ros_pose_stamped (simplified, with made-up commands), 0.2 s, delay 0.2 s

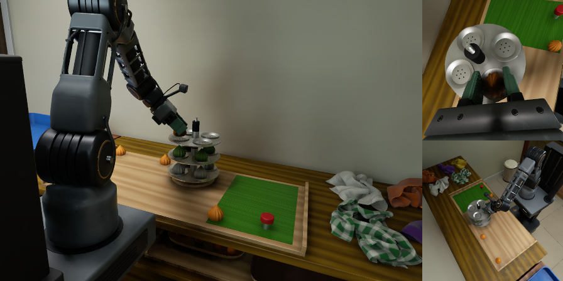R 505 -13 213, 29 -65 -71, -91 -41 0, 37. Base. Camera -344 -404 466, 91 30 -30, 33 -94 7
pose: {position: {x: 0.5047, y: -0.0131, z: 0.2131}, orientation: {x: 0.777, y: -0.500, z: 0.321, w: 0.209}}
gripper: {position: 0.0367}
base: {forward: 0.0000, left: 0.0000, turn_left: 0.000}

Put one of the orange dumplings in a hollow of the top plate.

pose: {position: {x: 0.5047, y: -0.0140, z: 0.2109}, orientation: {x: 0.777, y: -0.500, z: 0.320, w: 0.208}}
gripper: {position: 0.0359}
